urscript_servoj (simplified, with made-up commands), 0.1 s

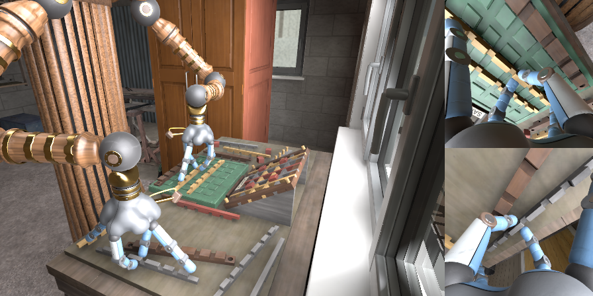R joints 97 52 -108 108 48 -88 108, 480 -492 38, 0 0 -100, -1 -100 0, 16, tips 0 -18 179, 146 0 157, 0 17 178, -146 0 157. L joints 37 45 -107 115 43 -94 77, 435 -23 62, 0 -4 -100, -99 10 -1, 5, tips 0 11 178, 127 0 172, 0 -13 179, -127 0 172. Torso joints 459. Base. Camera 845 -893 531, -31 87 -38, 94 33 -1
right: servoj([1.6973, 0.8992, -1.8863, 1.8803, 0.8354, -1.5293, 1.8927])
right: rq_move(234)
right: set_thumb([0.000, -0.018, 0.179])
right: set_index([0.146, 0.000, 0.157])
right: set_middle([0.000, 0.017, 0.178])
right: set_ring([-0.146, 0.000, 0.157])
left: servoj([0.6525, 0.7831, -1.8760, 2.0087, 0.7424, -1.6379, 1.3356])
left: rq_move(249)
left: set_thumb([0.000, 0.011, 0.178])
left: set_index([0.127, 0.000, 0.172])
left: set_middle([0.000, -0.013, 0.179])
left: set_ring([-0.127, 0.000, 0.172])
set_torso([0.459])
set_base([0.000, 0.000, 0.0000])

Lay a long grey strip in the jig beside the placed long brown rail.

right: servoj([1.6973, 0.8993, -1.8866, 1.8803, 0.8345, -1.5293, 1.8925])
right: set_middle([0.000, 0.018, 0.179])
left: servoj([0.6585, 0.7804, -1.8844, 2.0026, 0.7360, -1.6288, 1.3312])
left: rq_move(255)
left: set_thumb([0.000, -0.012, 0.162])
left: set_index([0.130, 0.000, 0.171])
left: set_middle([0.000, 0.022, 0.151])
left: set_ring([-0.121, 0.000, 0.175])
set_base([0.000, 0.000, 0.0001])
